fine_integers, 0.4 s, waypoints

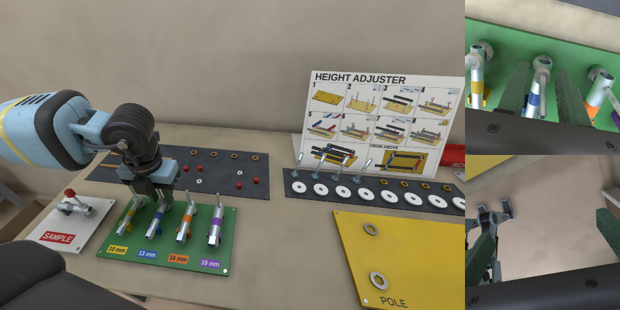R 322 -500 1098, 0 0 -100, 0 -100 0, 110. L 405 275 860, 0 0 -100, 19 -98 0, 30. Base. Head 18 43. Camera 215 26 1247, 70 23 -68, 31 -95 0
32235,-50014,109774,31412,-33,24,11000,40548,27482,85975,-31250,-2989,33,2961,0,0,0,3185,7448

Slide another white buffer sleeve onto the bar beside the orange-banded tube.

32232,-50029,109770,31409,-29,19,11000,44670,27344,87289,-31250,-2991,29,2961,-9,13,-1,3156,7445
